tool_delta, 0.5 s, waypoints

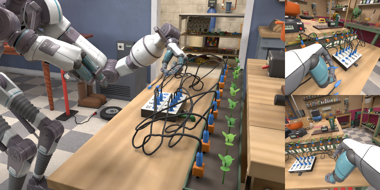R -148 212 663, 39 76 52, 81 -1 -59, 50, tips 21 9 154, 21 106 155, 9 55 93. L 116 328 1071, -40 80 -45, -71 4 71, 0, tips 24 -43 133, 28 -69 136, 9 -56 79. Base. Camera 409, 0 37 93, 100 0 0

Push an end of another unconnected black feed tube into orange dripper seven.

R499501501500500500501t501500500m500500499 L521445480504468527500t502485493i503515491m500500500 B500500500
